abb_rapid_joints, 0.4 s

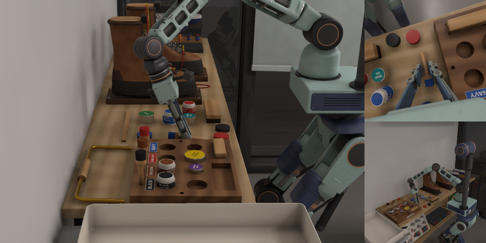R joints -5 57 31 75 -15 74 35, 480 237 29, -39 1 -92, 1 100 0, 22. Torso joints 330. Base. Camera 536 1825 687, -3 -93 -37, -100 3 1
MoveAbsJ [-5.0,57.1,30.8,74.7,-15.3,74.2,35.4], vmax, fine, tool0;
g_MoveTo 22.3;
Set_torso [330.4];
Set_base [0.0,0.0,0.0];

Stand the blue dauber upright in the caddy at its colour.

MoveAbsJ [-7.7,70.3,30.6,52.6,-11.5,95.4,31.3], vmax, fine, tool0;
Set_base [0.0,0.2,0.0];
